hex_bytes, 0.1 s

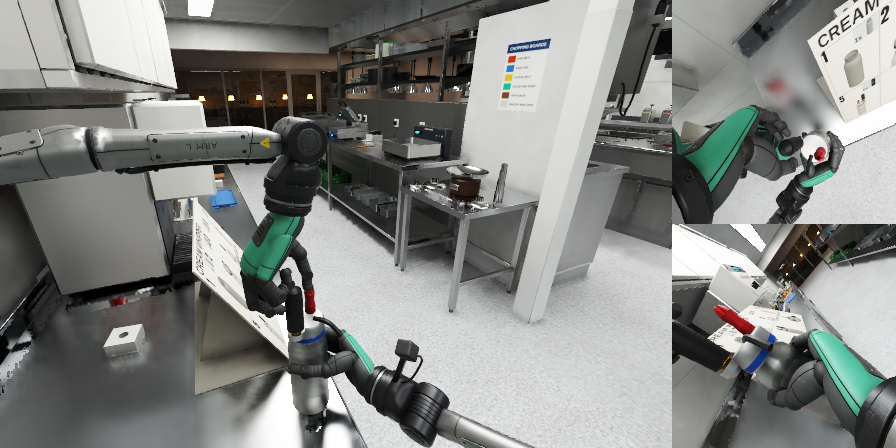R -70 418 424, -100 3 3, 3 0 100, 50, tips 15 10 124, 21 75 125, 4 75 124, -12 77 121, -27 89 109. L -69 272 388, 35 92 17, 82 -39 42, 35, tips 15 -22 125, 24 -72 126, 7 -72 125, -10 -40 66, -21 -39 59. Base. Camera 533, 0 39 92, 100 1 0

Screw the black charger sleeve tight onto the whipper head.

800800800800800800A22800800800800800800800800800800800800800800800800800800800900590A20800800800800800800800800800800800800800800800800800800
